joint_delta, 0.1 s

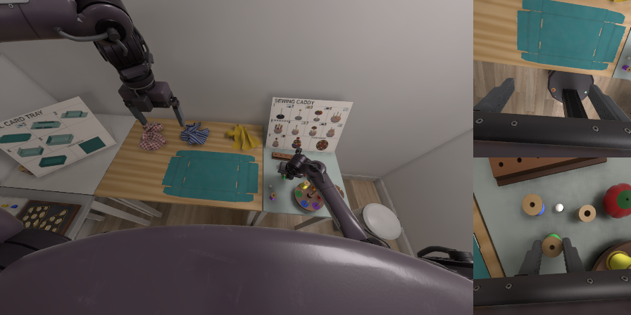R joints 6 22 -17 81 -34 -63 66, 500 -243 58, 25 -6 -97, -25 -97 0, 30. L joints 139 45 -131 108 -77 30 145, 463 249 463, 0 0 -100, 0 -100 0, 110. Torso joints 875. Base. Camera 125 4 821, 52 3 -85, 5 -100 0

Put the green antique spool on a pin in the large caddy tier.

R450495571591429446543471 L501501500502500499501500 B500500500
